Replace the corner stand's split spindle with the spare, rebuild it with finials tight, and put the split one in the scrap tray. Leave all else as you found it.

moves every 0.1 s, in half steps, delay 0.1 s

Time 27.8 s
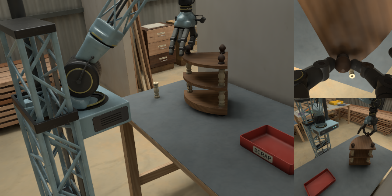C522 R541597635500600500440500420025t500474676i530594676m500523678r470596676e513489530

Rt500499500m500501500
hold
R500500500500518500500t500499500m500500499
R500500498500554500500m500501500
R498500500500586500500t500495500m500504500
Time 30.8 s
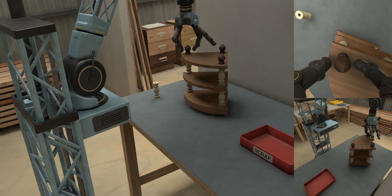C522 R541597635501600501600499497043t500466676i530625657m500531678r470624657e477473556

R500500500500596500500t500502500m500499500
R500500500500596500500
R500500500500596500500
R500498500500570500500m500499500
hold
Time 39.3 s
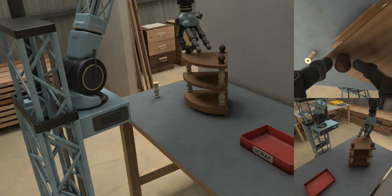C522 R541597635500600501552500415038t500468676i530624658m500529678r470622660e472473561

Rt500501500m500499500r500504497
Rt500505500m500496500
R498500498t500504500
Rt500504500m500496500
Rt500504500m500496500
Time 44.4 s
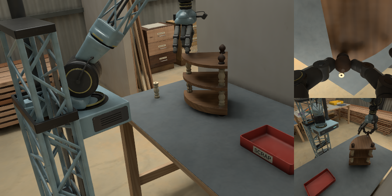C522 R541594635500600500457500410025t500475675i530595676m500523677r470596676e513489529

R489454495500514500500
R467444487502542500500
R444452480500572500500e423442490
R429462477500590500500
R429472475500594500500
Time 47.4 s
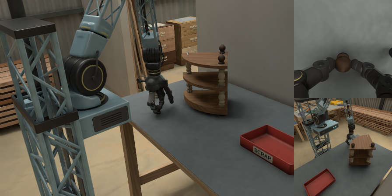C522 R497662606501600501551499586028t500473676i530595676m500524678r470596676e484484572

R500500500500502500500t500499499m500500499
hold
Rt500495500i500502499m500504500r500502499
Rt500493500i500515492m500507500r500515492
Ri500520489r500520489
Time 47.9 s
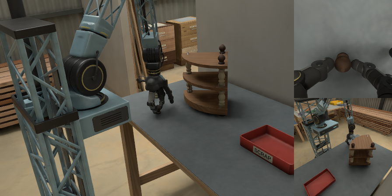C522 R497663606501600501551499586033t500470675i530596675m500527677r470597675e483484572

Rt500497501i500517490m500504501r500519488
Ri500514490m500501501r500514490
Ri500511491r500510492
Ri500509493r500507494
hold
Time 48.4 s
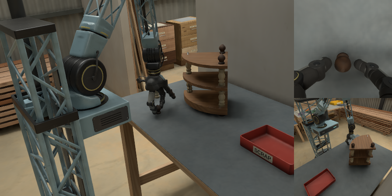C522 R497662606501600501551499586043t500466676i530621660m500532678r470622659e483484572

hold
R500478500r500503497
R500452500t500499500m500501500
R502420502i500500499
R502402500502502500500e468444407
R500392500503504494500i500501499e444438403
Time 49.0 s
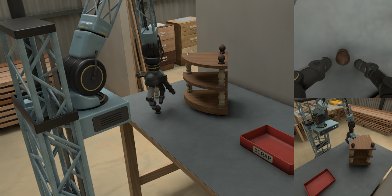C522 R497654606501600501551498586043t500466676i530624658m500532678r470622659e480478565

R498392498507506487500
R498394500508510483500
R500396500510514481500
R510394501514520480500
R521394504516528482500
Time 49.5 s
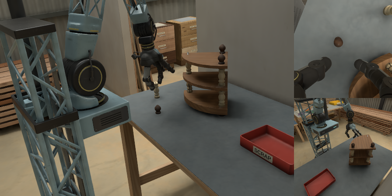C522 R497630606511599506556489582044t500465676i530625656m500532678r470622659e459464543

R541398508519540488500
R560404512519550494500
R574416517520558498500
R582424520520564502500
R591432521521566504500
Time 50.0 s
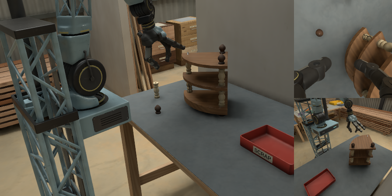C522 R506604608525596515576471557044t500465676i530625657m500532678r470622659e441459528

R595434521519564506500
R597440522517564508500
R599446524515568511500
R605456524515574513500
R607464525514578517500
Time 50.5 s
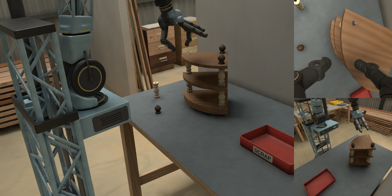C522 R532586614528595515596472495044t500465676i530625657m500533678r470622659e447460530

R611476525512584519500
R613488527508590521500
R613502527506594521500
R611512527504598520500e602552576
R605520525502596520500
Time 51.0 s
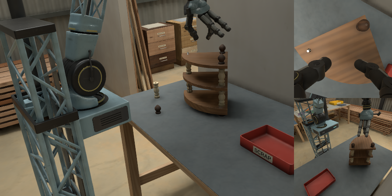C522 R559580619518598505569491428044t500465676i530625657m500533678r470622659e468467545

R597526520500592520500
R576526518502578518500
R556522512503560514500
R533512505505536508500
R514504501
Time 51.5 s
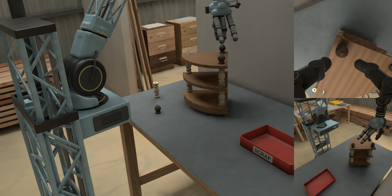C522 R580586624502600499504499400044t500465676i530625657m500533678r470622659e490481561

hold
R498498502500500500500
R500500500500500500500
hold
R498502498
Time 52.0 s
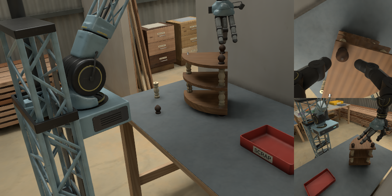C522 R582587625500600500496500400044t500465676i530625657m500533678r470622659e492483562

R498514500
R498530500t500502500m500498500r500503498
R498542502t500504499i500499501m500494499r500502498
R498544500t500502500i500500501m500498500r500502498
R498538500t500505499i500498501m500494499r500499500
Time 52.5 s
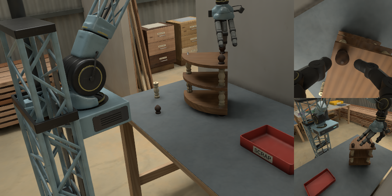C522 R582592625501600500497500400041t500466676i530625657m500531678r470623658e492484563

R500530500t500501500i500499500m500501500r500501499
R500514500t500499500i500501499
Rt500499500i500503497
Rt500499500i500503497
Ri500505496
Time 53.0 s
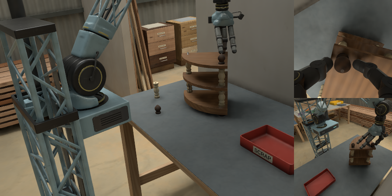C522 R582598625501600500497500400038t500468676i530621660m500529678r470625657e494485564

Ri500504496
Rt500503500m500497500
R500498500t500505500i500503497m500495500
hold
Rt500504500m500495500
Rt500499500m500495500
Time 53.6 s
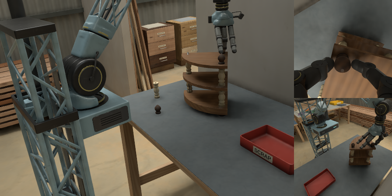C522 R582598625501600500497500400031t500472676i530620661m500526678r470625656e494485564

Rt500501500m500499500
R500500500500492500500t500509497i500502498m500487495r500496504
R500500500502482500500t500518494i500499501m500475490r500493506
R500500500502466500500t500523491i500495504m500468485r500493506
R500498500500452500500i500493505r500492506
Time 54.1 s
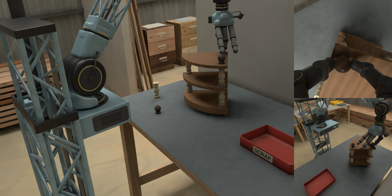C522 R582598625501600501505501400025t500474675i530619662m500522677r470621661e494485563

R500498500500434500500t500522491i500492506m500468485r500492506
R500498500500416500500i500492505r500492506e521502474
R500498500500406500500i500492505r500492505
R500498500500402500500r500492505
R500498500500402500500i500493504r500492505
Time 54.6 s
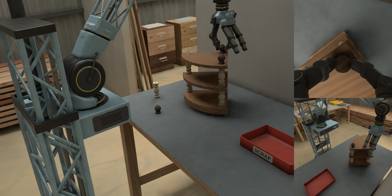C522 R582598625501600500566500425025t500475675i530607670m500522677r470609669e498485559

R500498500500402502500i500493504r500492505
R500498500500402502500r500493504
R500498500502402502500
R500498500502402500500i500497501
R500498500500402500500e525506469
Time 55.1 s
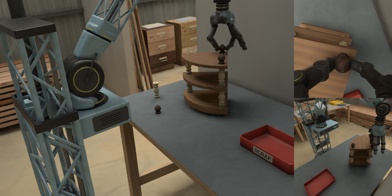C522 R582598625500600500600500492024t500475675i530600674m500522677r470600675e502486553

R498498500500402500500i500498501r500498501
R500498500500402502500i500497501
R498498500500402500500
R498498500500402500500
R498498500500402500500
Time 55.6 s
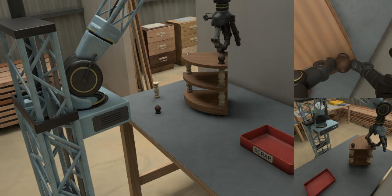C522 R582598625501600500565499576024t500475675i530595676m500522677r470598676e508488546

R500498500500402502500
R500498500500402502500e527518471
R498498498500402500500
R498498498500402500500
R498498500500402500500
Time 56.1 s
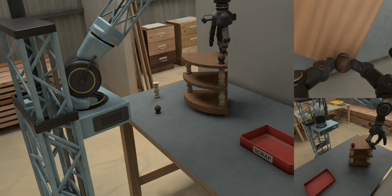C522 R582598625500600501493499600024t500475675i530595676m500522677r470597676e514491539

R500498500500402500500e529520471
R500498500500402500500
R500498498500402500500
R500498498500402500500
R500498498500402500500
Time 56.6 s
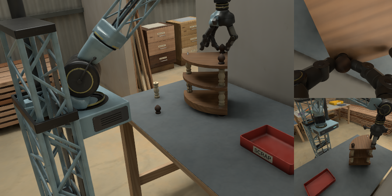C522 R582598625500600501420500560024t500475675i530595676m500522677r470597676e520496533

R500498498500402500500
R500498500500402500500e529528473
R500498498500402498500
R500498498500402500500
R500498498500402500500
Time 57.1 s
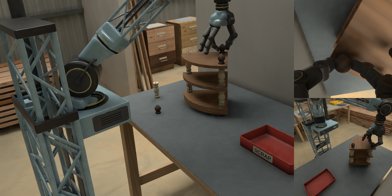C522 R582597625501600500404501470024t500475675i530595676m500522677r470597676e527502526

R500498500502402500500e528534475
R500498500502420500500t500512496m500481493
R500498498500456500500t500501500m500498500
Rt500499500m500501500
hold
